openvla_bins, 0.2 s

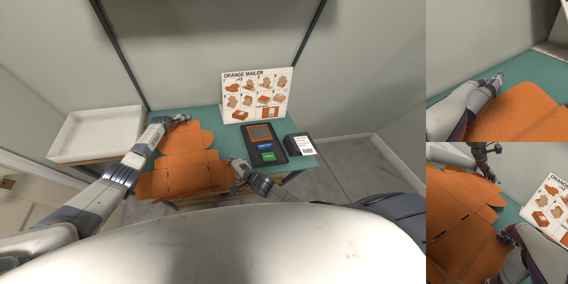R 96 150 729, -20 41 89, -33 -88 34, 83, tips 14 -3 124, 21 96 125, 4 96 125, -12 98 121, -28 98 106. L -173 -95 893, 34 46 82, 3 87 -50, 0, tips 65 -95 80, 23 -80 105, 5 -84 111, -13 -79 106, -31 -68 91. Base. Head -9 57. Camera 1568, 0 -54 -84

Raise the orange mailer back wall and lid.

128 128 128 128 128 128 220 128 128 128 128 128 128 128 129 127 128 128 128 128 128 128 130 138 121 128 128 128 0 128 128 128 128 128 128 128 128 128 128 128 128 128 128 128 128 128 128 128 128
